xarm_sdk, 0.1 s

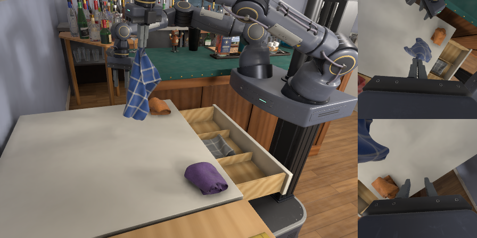R 660 -308 917, 9 13 -99, 82 -57 0, 37. L 615 -109 1134, 5 -16 -99, -95 -31 0, 2. Base. Camera 837 680 1301, -37 -79 -49, -91 41 4
right.set_servo_cartesian([659.6, -307.8, 917.1, 179.9, -9.0, 55.1])
right.set_gripper_position(288)
left.set_servo_cartesian([614.7, -109.3, 1133.6, 180.0, -9.7, -71.9])
left.set_gripper_position(15)
base.move(0.0, 0.0, 0.0)

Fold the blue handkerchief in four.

right.set_servo_cartesian([659.6, -307.7, 917.1, 179.9, -9.0, 55.1])
left.set_servo_cartesian([614.8, -109.4, 1133.6, 180.0, -9.8, -71.9])
left.set_gripper_position(23)
base.move(-0.2, 0.0, 0.0)
